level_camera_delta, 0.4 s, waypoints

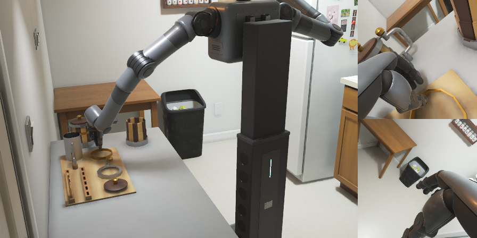R 530 261 2215, 0 100 0, -49 0 87, 96, tips 17 -13 122, 29 106 123, 6 107 125, -18 107 121. L -408 739 1702, -1 100 4, 31 4 -95, 21, tips 16 -28 124, 25 -66 125, 6 -66 125, -13 -41 66. Base. Camera 1603, -1 34 94, 100 3 0

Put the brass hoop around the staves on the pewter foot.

R500500500 L500523499500500500487t500496500i500505500m500503500r500501500 B500500500
